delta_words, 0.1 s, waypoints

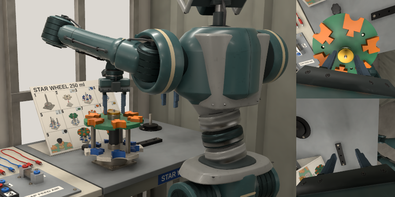R 100 345 1749, 0 100 0, 72 0 -70, 59. L -123 319 1474, 0 100 -1, 97 1 26, 55. Base. Camera 527, 0 18 98, 100 -1 0

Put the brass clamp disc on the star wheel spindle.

R near 1 tipleft 1 L right 0 tipaway 0 open 3 B500500500
